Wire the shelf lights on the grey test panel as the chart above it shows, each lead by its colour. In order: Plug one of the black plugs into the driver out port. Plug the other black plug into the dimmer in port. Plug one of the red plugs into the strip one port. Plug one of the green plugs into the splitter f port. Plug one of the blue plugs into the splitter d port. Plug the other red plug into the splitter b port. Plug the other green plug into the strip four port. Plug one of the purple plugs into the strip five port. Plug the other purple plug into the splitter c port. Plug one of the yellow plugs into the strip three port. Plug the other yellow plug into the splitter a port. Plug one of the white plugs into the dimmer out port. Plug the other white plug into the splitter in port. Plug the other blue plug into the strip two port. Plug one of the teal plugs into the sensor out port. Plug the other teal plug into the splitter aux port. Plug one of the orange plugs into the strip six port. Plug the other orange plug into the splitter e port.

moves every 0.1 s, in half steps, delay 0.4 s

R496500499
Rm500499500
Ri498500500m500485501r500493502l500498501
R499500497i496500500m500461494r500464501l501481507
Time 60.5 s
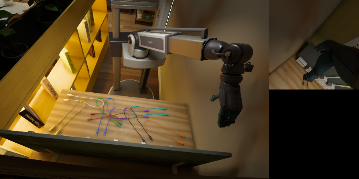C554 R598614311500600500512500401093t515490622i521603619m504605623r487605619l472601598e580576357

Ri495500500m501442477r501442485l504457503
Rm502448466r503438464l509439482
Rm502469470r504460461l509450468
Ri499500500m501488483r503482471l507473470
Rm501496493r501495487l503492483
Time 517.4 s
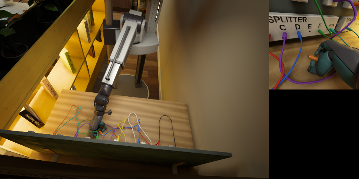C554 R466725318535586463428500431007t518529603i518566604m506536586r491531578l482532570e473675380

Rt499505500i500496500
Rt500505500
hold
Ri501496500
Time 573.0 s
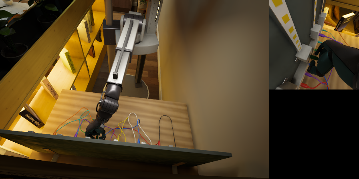C554 R468685299524585452405531507008t517529604i518567605m506536587r492531578l482532570e487635349

Ri501495499
Ri500496499
Rt500501500i500496499
Rt500502500i500496499
Rt500503500i500501500
Rt500501500i500499500
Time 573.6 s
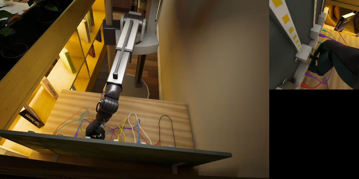C554 R468685299524585452405531507001t517533604i519562604m506536587r492531578l482532570e487635349

Rt501509495i502490495m500499498r500499498l501500499
Rt502519488i504481487m500498496r500499496l501499496
Rt504525482i506477480m500498496l502499496
Rm500498496r500499496l502499496
Rt504527479i505478481m500498496r500499496l502500496
Ri505479483m500499496r500499496l501499496
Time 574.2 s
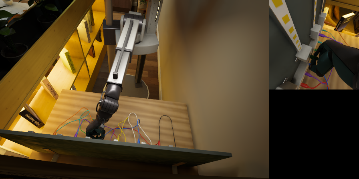C554 R468685299524585452405531507000t517535604i519559604m506536586r492531578l482532570e487635349

R499502496t504527478m500499496r500499496l501499496
R499502491m500499496r500499496l500499496
R499500489m500499496r500499496
R499500485m500499496r500499496
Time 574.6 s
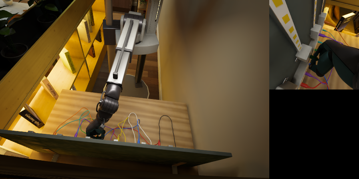C554 R468685299524585452405531507000t517536604i520556602m506533581r492530574l483531565e487635349

R500502481t506526477m500499496r500499496l500501498
R501504479t506527477i506477479m500500496r500500496
R501506477
R501506477
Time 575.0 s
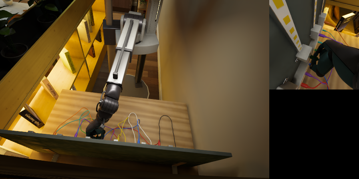C554 R468685299524585452405531508000t516537605i519556603m507532576r492529569l483530560e487635348

R499508477m500501498r500500497l501500500
R499510477
R499508477
R499508478
